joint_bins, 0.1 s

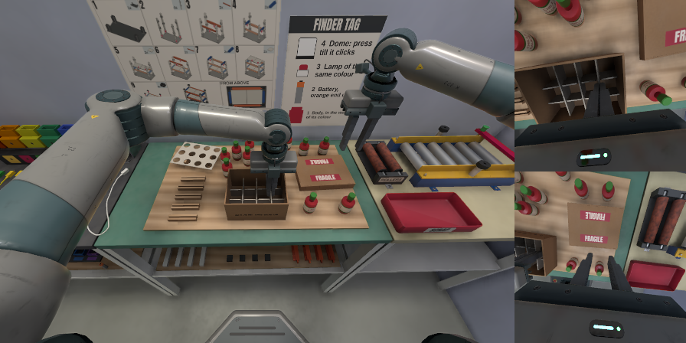R joints 92 49 -82 103 -86 99 -126, 600 -290 212, 0 0 -100, 0 -100 0, 38. L joints 87 11 -97 101 85 -83 91, 530 -47 69, 0 0 -100, 1 -100 0, 1. Torso joints 685. Base. Head 0 48. Camera 134 -2 609, 67 0 -74, 0 -100 0

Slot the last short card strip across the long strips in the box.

128 128 128 128 128 128 128 75 127 128 127 127 127 129 128 1 128 128 128 128 128 128
